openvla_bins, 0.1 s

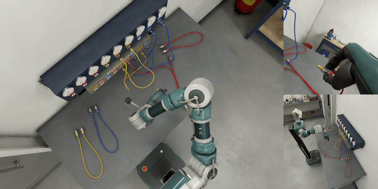R 102 -9 1065, 32 -25 91, 64 -66 -40, 10, tips 16 29 124, 20 54 126, 6 54 124, -10 43 56, -22 42 50. Base. Camera 1322, 0 -22 -97

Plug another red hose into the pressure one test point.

128 128 128 128 128 128 0 128 128 128 128 128 128 128 128 128 128 128 128 128 128 128 128 148 128
